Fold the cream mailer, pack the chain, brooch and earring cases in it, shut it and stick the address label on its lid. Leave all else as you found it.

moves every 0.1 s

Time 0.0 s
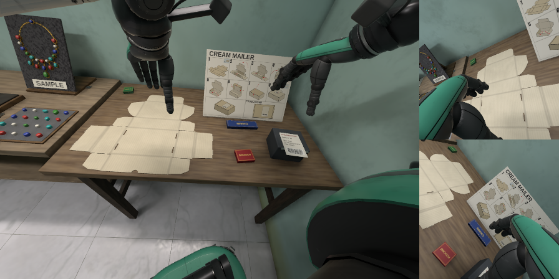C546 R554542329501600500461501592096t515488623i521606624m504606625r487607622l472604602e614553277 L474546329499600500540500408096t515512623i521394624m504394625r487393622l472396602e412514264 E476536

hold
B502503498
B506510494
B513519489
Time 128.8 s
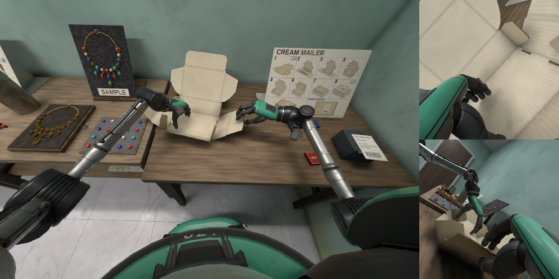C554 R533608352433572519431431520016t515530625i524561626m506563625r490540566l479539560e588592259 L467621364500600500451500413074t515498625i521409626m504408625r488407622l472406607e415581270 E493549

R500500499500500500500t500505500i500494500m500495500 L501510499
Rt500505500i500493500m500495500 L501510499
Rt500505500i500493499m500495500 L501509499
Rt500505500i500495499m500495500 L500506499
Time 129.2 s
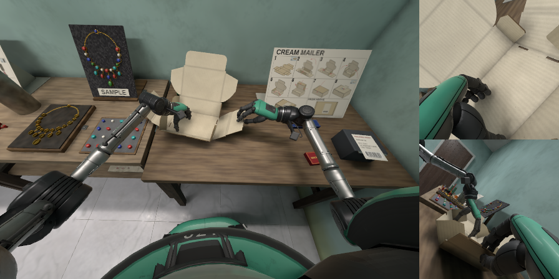C554 R533608352433572519431431520003t515536625i524553626m506556625r490540566l479539560e588592259 L468625364500600500451500413074t515498625i521409626m504408625r488407622l472406607e416582269 E493549

Rm500495500
Rt501507497i499496498m500498498
Rt502520491i497489495m499493495r500500497l500500498 L500500499
R503499499t504531485i495484493m499488492 L503500497500500499500
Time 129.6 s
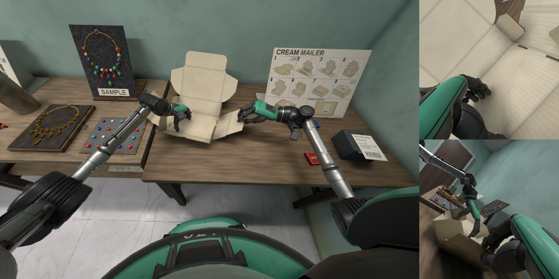C554 R533608352433572519431431520000t515538624i524552625m507553625r490540566l479539559e588592259 L468625363499600500451500413074t515497625i521409626m504408625r488407622l472406607e416582269 E493549

R508499497500499500500t504532483i495482491m499487492r500500497l501500497 L507500495500499499500
R513499495500498500500m498487493r500500497e509495499 L512500491500498500500
R518500493500497500500i495482491r500500497l501501498 L517499486500497500500
R523499491500496500500m503487493r500500497l500500498 L522499482500497500500
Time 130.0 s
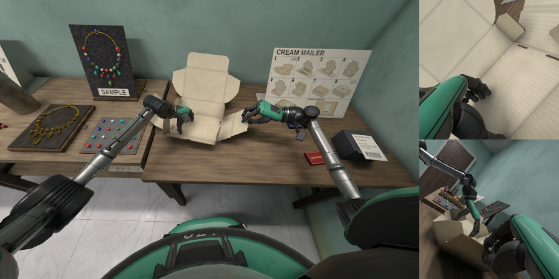C554 R538608350433572517430431518000t513539623i522551625m501552624r490540561l479540556e591591258 L472625360500600500454500411074t515497625i521409626m504408625r488407622l472406607e417584267 E493549

R526499490500496500500t507532484r500500497l500500498 L525500480500497500500
R527500489500496499500 L526500479500496500500
R528500489500496499500t504532484r500501497l500501498 L527499479500495500500
R528500489500495500500 L528500478500496500500
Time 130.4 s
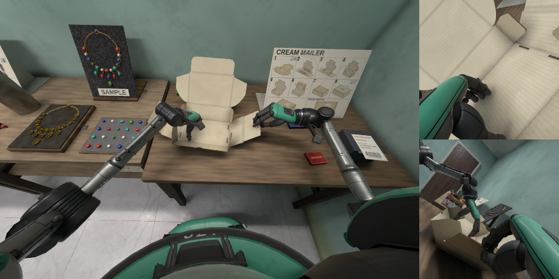C554 R548608346432572514429431515000t516539624i525551625m509552624r490540559l479540554e595588257 L482626352500600500458500409074t515497625i521409626m504408625r488407622l472406607e420588264 E493549

R528499489500495500500 L528500478500496500500
R527499489500495500500m496488494r499501499l500501499 L527499479500496500500
R526499489500496500500 L526499479499496500500
R525500490500496499500 L525499480499496500500
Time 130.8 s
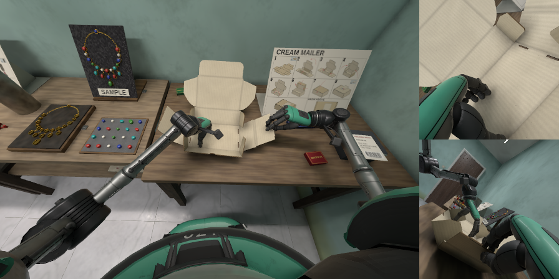C554 R560607341431572510429430510000t516539624i525551625m507552624r490541557l478541552e599586256 L494625343500600500464500407074t515498625i521409626m504408625r488407622l472406607e426592261 E493549

R524500490500496499500m498488493r500502499l500501499 L524500480500496500500
R521499491500496500500 L522500483500497500500e511504498
R518500492499496500500 L519500485500498500500
R514500494 L515499488500498500500
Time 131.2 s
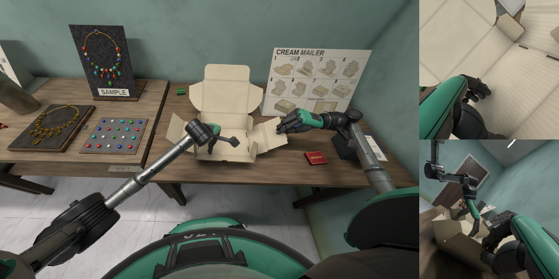C554 R570607337431572506428431506000t516539624i525551625m508551624r490543556l478542551e601583257 L504625335500600500469500405074t515498625i521409626m504408625r488407622l472406607e431594259 E493549

R510499496500498499500 L510500492
R505499498 L506501499500499500500
R502500499500499500500 L502502505
L500504506499500500500
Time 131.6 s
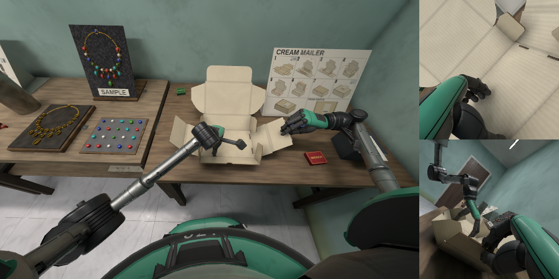C554 R573607336431572505428431505000t516539624i525551625m508551624r490543556l478542551e602582257 L507626334500600500471500404074t515498625i521409626m504408625r488407622l472406607e433595259 E493549

R499500500 L499506503
L500507501499500501500
L500508500
hold
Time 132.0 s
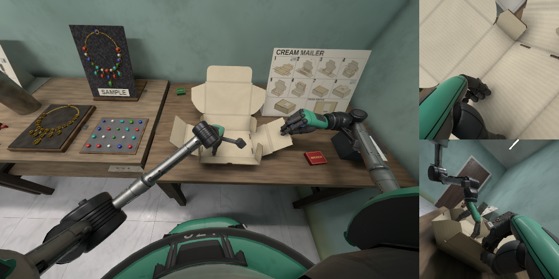C554 R573607336431572505428431505000t516539624i525551625m508551624r490543556l478542551e602582258 L508627335500600500471500404074t515498625i521409626m504410625r488407622l472406607e434594260 E493549

L499508499498500500500
hold
Li500499500
R499500501500500499500
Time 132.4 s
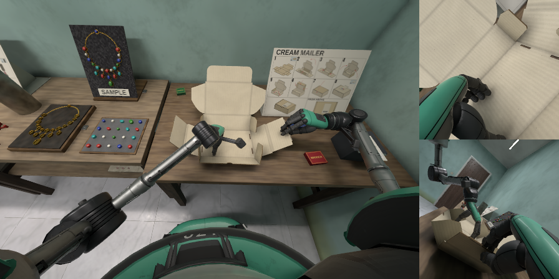C554 R573607336431572505428431505000t516539624i525551625m508551624r490543556l478542551e602582258 L508627335500600500471500404074t515498625i521409626m504410624r488407622l472406607e434594260 E493549

R496496501499500492500 L499511499i501498500m500497502
R492492501499500486500e513491492 L499513499
R490490501499500483500t505533483i493482491m497489494 L499514498t501499500
R490491501499500482500 Lt501498500m500495502
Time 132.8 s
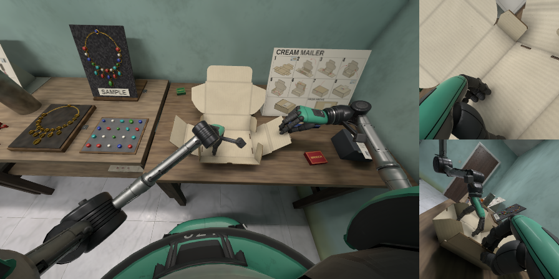C554 R571605336444583504417444505000t516539624i525551625m509551624r490543556l478542551e606579256 L508627335501600500471500404075t514499624i522408626m504411625r488407622l472406607e434594261 E493549

R489491501499500482500 Li499501500
R488492501499500482500 Lt502497500m500494502
R488492501499500482500
R488493501498500482500 Lm501493502
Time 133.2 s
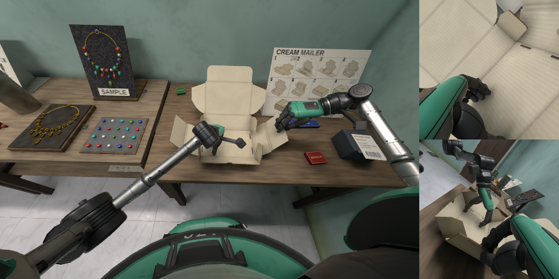C554 R567602336468595503405468506000t516539624i525551625m509551624r490543556l478542551e611574255 L508627335500600501471501404075t514499624i521408626m504410625r488407622l472406607e434594260 E493549

R488494501498500482500 Lt502496500
R488496502499500481500 Lt502496501m501493502
R488498502499500481500 Lm500492503
R488500501498500482500 Lt502496501m500492502
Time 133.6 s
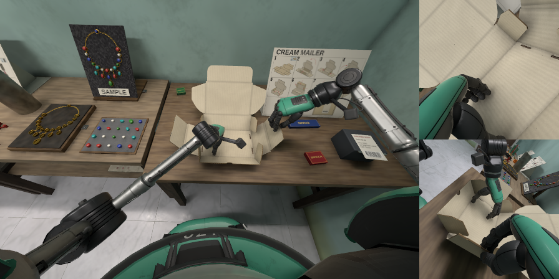C554 R562600336495600501400495506000t516539624i525550625m509551624r490543556l478542551e613569260 L508627335500600501471501404075t514499624i521408626m504410625r488407622l472406607e434595261 E493549

R488502501498500482500 Lt503496501
R488504501498500482500 Lm500491502
R488508501498500482500
R488512501498500482500
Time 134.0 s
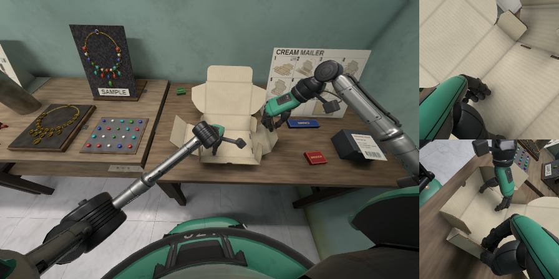C554 R559601336521598499402521506000t516539624i525550625m508551624r490543556l478542551e610567268 L508627335500600501471501404074t514498624i521409626m504410625r488407622l472406607e434594261 E493549

R488515501498500482500 Lt503496500
R488516501499500482500 Lm500490502
R489519501499500482500
R491519501498500483500 Lt504495501
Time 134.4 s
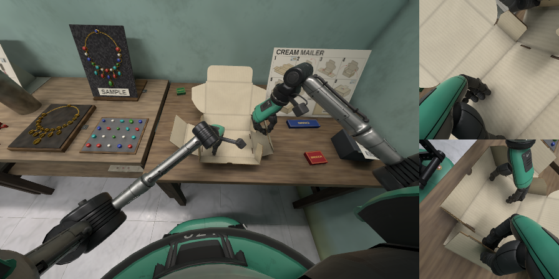C554 R555607336546589498412546506000t516539624i525550625m508551624r490543556l478542551e604569275 L508627335500600501471501404074t514498624i521409626m504410625r488407622l472406607e434595260 E493549

R494513501498500489500
Lm501489502
hold
hold
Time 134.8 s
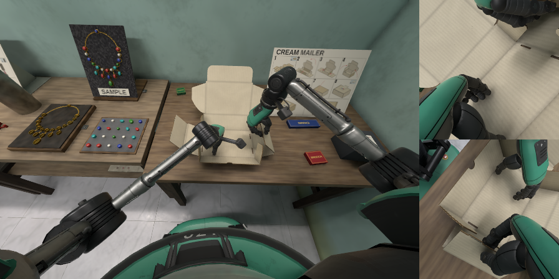C554 R554609336555583497417555506000t516539624i525551625m509552624r490543556l478542551e601570278 L508627335500600501471501404074t515498624i521409626m504410625r488407622l472406607e434595260 E493549

R504498501500500507500 Lm500489501
R508493500500500514500 Lm500488501
R511490500501500518500
R511490500501500518500t507532483m496488493
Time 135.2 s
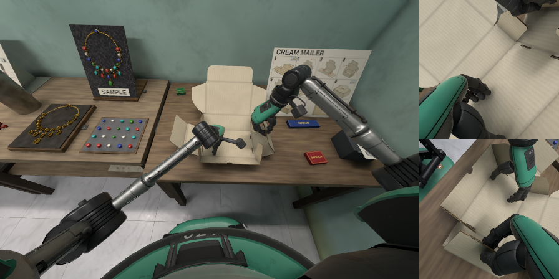C554 R556607336541591498409541506000t516540624i525551625m509552624r490543556l478542551e606569273 L508627335500600501471501404074t515498624i521409626m504409625r488407622l472406607e434595260 E493549

R512492500500501518500
R513494500500501517500 Lm500488501
R515495501500500517500m503490495
R515496501501500516500 Lt504496500m500487501
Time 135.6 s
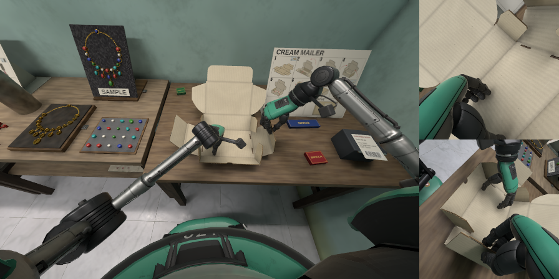C554 R560603336517599499402517507000t515539624i525551625m503552625r490543556l478542551e612566265 L508627335500600501471501404074t515498625i521409626m504409625r488407622l472406607e434595260 E493549

R510498501500500510500
R504500501499500504500t506532483i493481490m499488493
hold
hold
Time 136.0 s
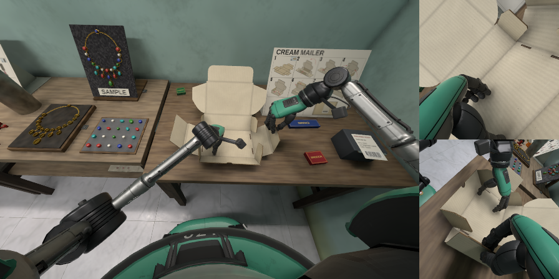C554 R562603336507600500401507507000t516539624i525551625m509552624r490543556l478542551e613566262 L508627335500600501471501404074t515498624i521409626m504408625r488407622l472406607e434595260 E493549

Rt504525489i495485493m497491495 Lm499489501
Rt501509497i498495498m499497499
Rt500499500i502500500m500501500 Lt504497501
Rt501499500i504501500
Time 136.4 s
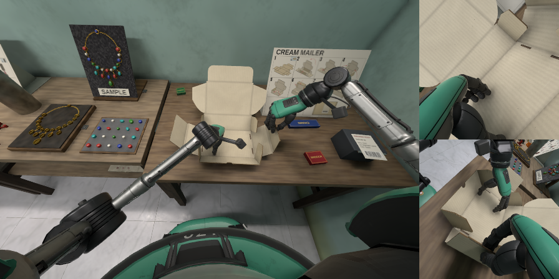C554 R562603336507600500401507507000t516538624i524552626m509552625r490543556l478542551e613566262 L508627335500600501471501404074t515497624i521409626m504408625r488407622l472406607e434595260 E493549

R500501502500500500500t501499500i501502500m501502500
Rt501499500i500502500m501502500
Rt500495500i500507500m500507500r500499501l500499501
Rt500489500i500513500m500512500r500499502l501498504 Lm499490501
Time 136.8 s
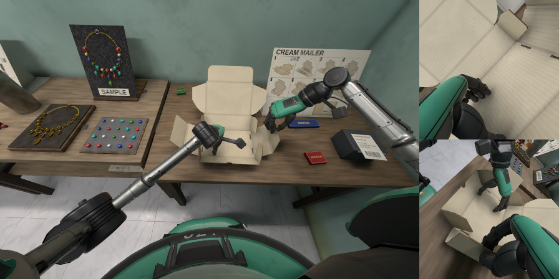C554 R562603336507600500401507507006t516535624i525555626m509556625r490543556l478542551e613566262 L508627335500600501471501404074t515497625i521409626m504408625r488407622l472406607e434594261 E493549

Rt499485500i500516500m498515501r500498506l500499503
Rt499485500i499516500m499515501r500499504l501498505 Lt504498501
Rt499492500m498510500r500497504l500500503
Rr500498504l500500503 Lt504498500
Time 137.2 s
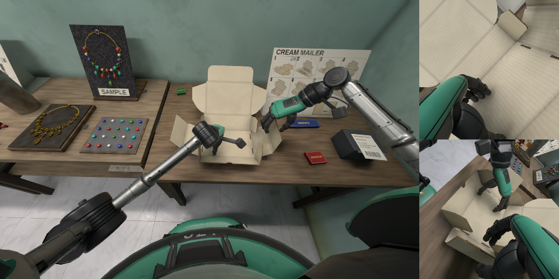C554 R562603336507600500401507507041t515518624i524574626m508574625r490540561l478540556e613566262 L508627335500600500471500404074t515497625i521409626m504408625r488407622l472406607e434594261 E493549

Rl500500502 Lt502498500m500498500
Lt501493500i500503500m500502500
Rm499500500r500501501 Lt501487500i500507500m500504500
Rr500501501l501500501 Lt501489500i500505500
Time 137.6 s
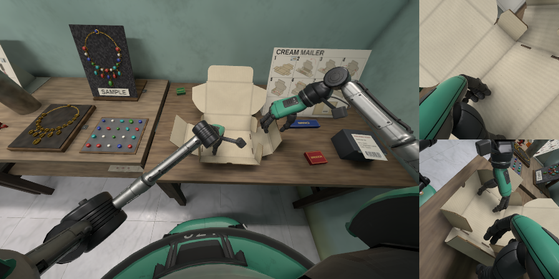C554 R562603336507600500401507507043t515518624i524576626m507576625r490539564l478540558e613566262 L508627335500600500471500404074t515498624i521409625m504409624r488407622l472406607e434594261 E493549

Rr500501501 Lt501491500i500503500m500502501
Rl501499501 Lt501494500i500502500m500501501
R500499501r500500501 Lt501496501i500501500
R500489501 Lt501497501
R500477502 Li500500501m500500501
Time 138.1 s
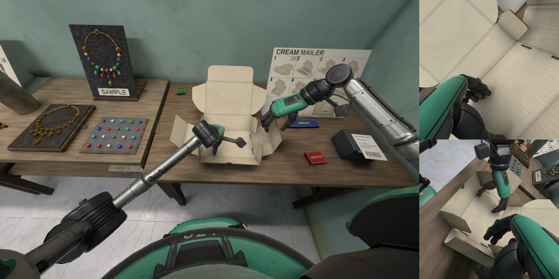C554 R562601335507600500401507507043t515518624i524576626m506576625r490540566l479539560e613565262 L508627335501600500471500404073t515498624i521410625m504409624r488407622l472406607e434594261 E493549

R497468507 Lt500498500i500499500
R495466511
R496478510
Lt501499500
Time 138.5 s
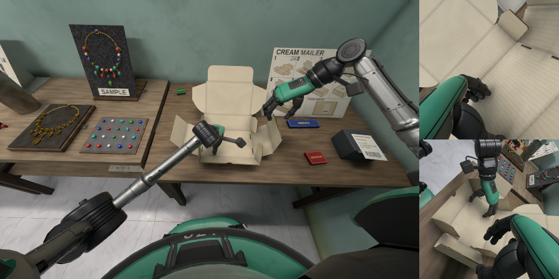C554 R560588339507600500401507507043t515518624i524576626m506576625r490540566l479539560e612563268 L508627335501600500471500404073t515498624i521410625m504409624r488407622l472406607e434594261 E493549

hold
hold
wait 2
R500501503
hold
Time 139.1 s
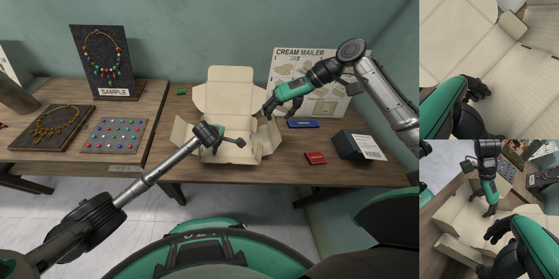C554 R560588339508600500401507507043t515518624i524576626m506576625r490540566l479539560e612563268 L508627335501600500471500404073t515498624i521410625m504409624r488407622l472406607e434594261 E493549

hold
hold
Rt500499500i500502500m500499500
Rt500493501i498509501m499491497
Rt500482501i495519501m499475480
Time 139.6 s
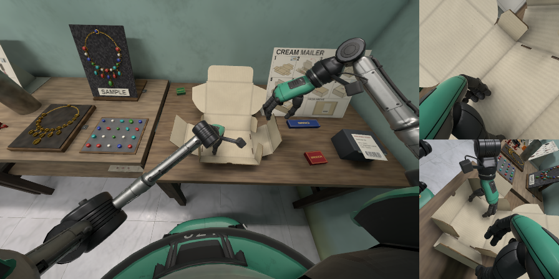C554 R560588339507600500401507507047t515513625i523582626m505569622r490540566l479539560e612563268 L508627335501600500471500404073t515498624i521410625m504409624r488407622l472406607e434594261 E493549

Rt500475499i493522499m500470459
Rt501478498i494519497m501481461
hold
Rt500495499m501498492
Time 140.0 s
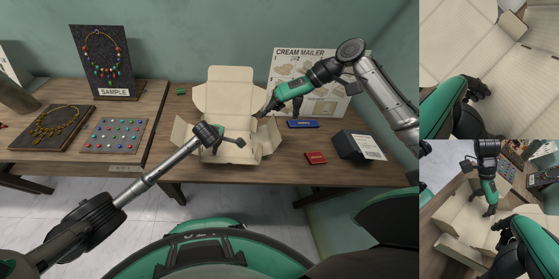C554 R560588339507600500401507507071t515489623i516605624m506543579r490540566l479539560e612563268 L508627335501600500471500404073t515498624i521410625m504409624r488407622l472406607e434594261 E493549

Rm500500495
Rm500501495
R499502504500500499500t500505501i499495501m500501497 L498503498t500501500i500497500m500497501r500498500l500499499
R497503507501499498500t500511502i499489502 L498486499499500501500t500510499i500488499m500489500r500490499l500493497
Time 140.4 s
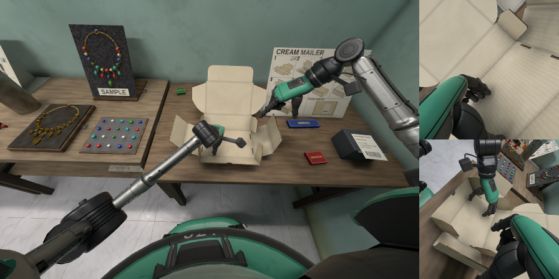C554 R560589340508600500401508507068t515490623i515602625m506544574r490540566l479539560e611564268 L507626334500600499471499404076t515498624i521408625m504406625r488406622l473407608e434594260 E493549

R495503509503499498500t500515501i500488501 L499468500500499500500t500519496i500481496m500483498r500483497l499484491
R494503508503499498500i500487495 L500456498502498499500t501519495i500482495m500482496r500482496l500486492
R494503507503499497500i500489490 L497460492506494500500
R494503507503499497500i501489483 L493472484510488500500t500505498r500495498l500496497e495502493
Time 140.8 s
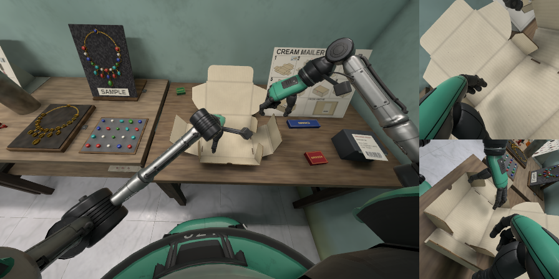C554 R558590343512599504401512506044t515505625i515583618m506544574r490540566l479539560e609564271 L507610333500600506478506403096t515519619i521388620m504387621r488386618l473394601e435593262 E493549

R493503508503499497500t500500497i501490487 L489483479513484500500
R494503508503499497500t500504493i501490493 L488488477514482500500
R494504508503499498500t501510485i501490499 L488492476514482500500
R494504508503499498500t501510484i501495500 L489493477514482501500
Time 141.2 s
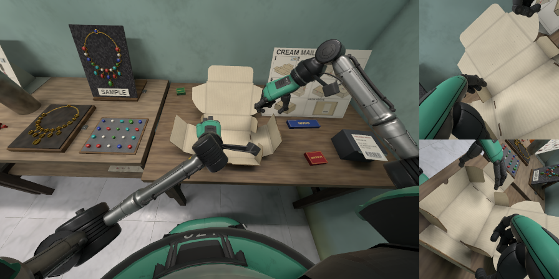C554 R555592347516598509401515505029t516513614i517570608m506544574r490540566l479539560e607565274 L501605324497596526503526404096t515520619i521387620m504386621r488386617l473394601e432597255 E493549

R494503508503499497500t500510489i500497500 L489493477515482501500
R494503508503499497500t500509496 L489493477515482500500
R494503508503499497500 L491495482511486500500
R494504508504499497500t500503499i501493498m500500499r500500499l500500499 L496498491505493501500
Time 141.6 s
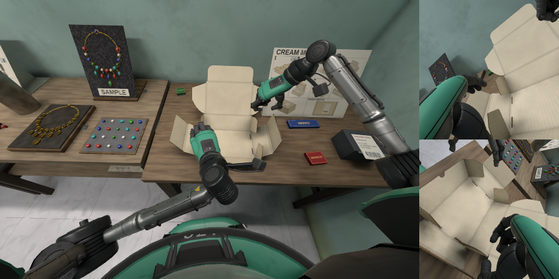C554 R553593350520597512402519504019t516522607i517568608m506544574r490540566l479539560e604566277 L497602317490590542523543413096t515520619i521387620m504386621r488386617l473394601e432599248 E493549

R494504508504499498500t500498500i500499500m500499500r500501500l499500500 Ll499496497
R494503509503499498500t501503500m500500501l500500501
R494503508503499497500t501506499i501497499m500500499r500500499l500500499 L500501500500500500500
R494503508503499497500t501501500i500501500m500501500r500499500l501500500
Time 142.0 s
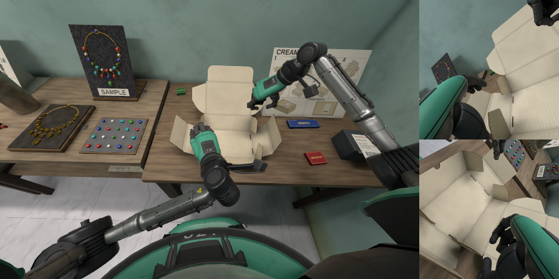C554 R551595354524595518403523504013t517526606i518565607m506543574r490540565l479539559e602567279 L497602316489590542524544413096t515520619i521387620m504386621r488386617l473393600e433600248 E493549

R496505506t500501500
R498510503501500499500m500500501r500500501
R500513500
R500514500
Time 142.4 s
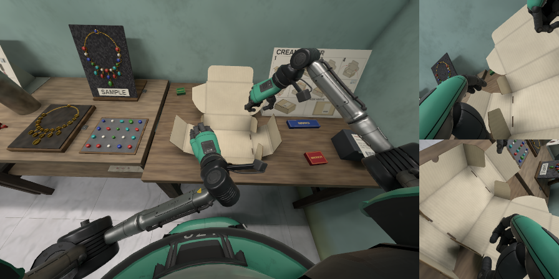C554 R550598356525595519403525504014t517526606i517567607m506544575r490540566l479539560e601568279 L497602316489590542524544413096t515520619i521387620m504386621r488386617l473393600e433600248 E493549

R500513500
R500513499
R500511499
hold
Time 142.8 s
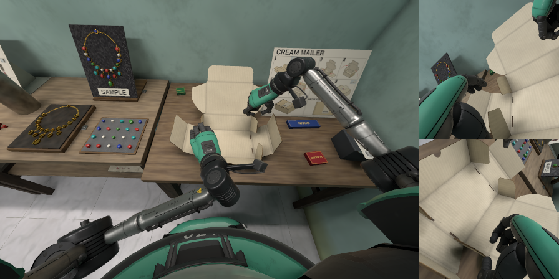C554 R550604356525595519403525504014t517527606i517567607m506544575r490540566l479539560e601569278 L497602316489590542524544413096t515520619i521387620m504386621r488386617l473393600e433600248 E493549

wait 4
R500499499
hold
R500499499
hold
hold
